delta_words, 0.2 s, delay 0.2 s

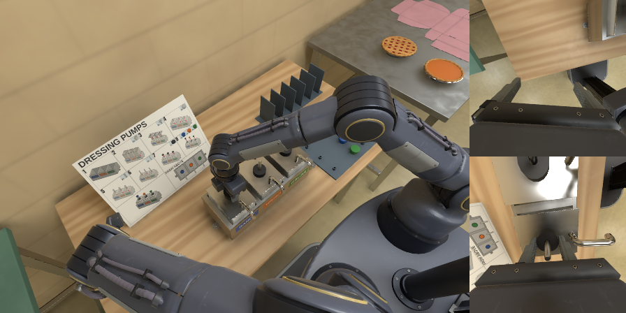R -51 742 358, 0 100 0, 60 0 -80, 43. L -207 603 89, 0 100 0, 94 0 34, 110. Base. Camera 906, -4 83 55, 100 5 0

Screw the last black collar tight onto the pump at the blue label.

R left 1 down 1 away 2 cw 36 open 15 L right 0 tipaway 0 B500500500
